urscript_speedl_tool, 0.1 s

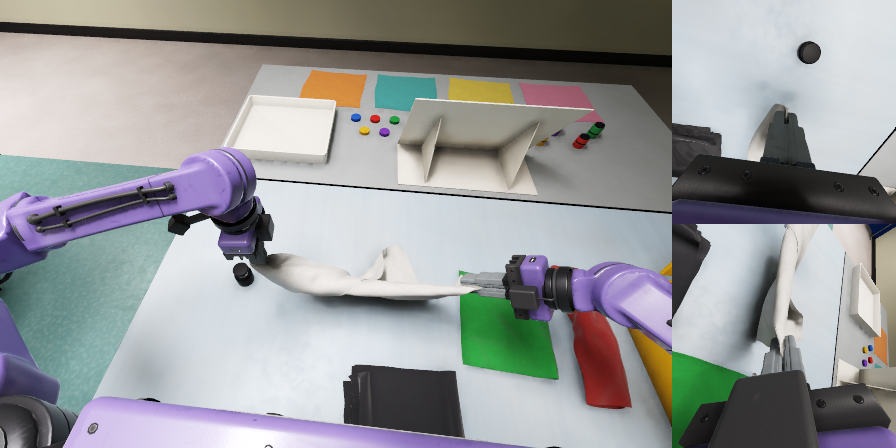R 251 517 234, -69 63 36, -28 -68 68, 6. L -147 492 278, 3 100 3, 2 -3 100, 3. Base. Head 6 54. Camera 684, 0 81 58, 100 0 0

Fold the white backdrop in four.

speedl(in_tool([0.000, 0.000, 0.000, 0.00, 0.00, 0.00]), a=5) # right
rq_move(255) # right
speedl(in_tool([-0.015, -0.016, 0.036, 0.00, 0.00, 0.00]), a=5) # left
rq_move(238) # left
set_base([0.000, 0.000, 0.00])
set_head([0.00, 0.00])
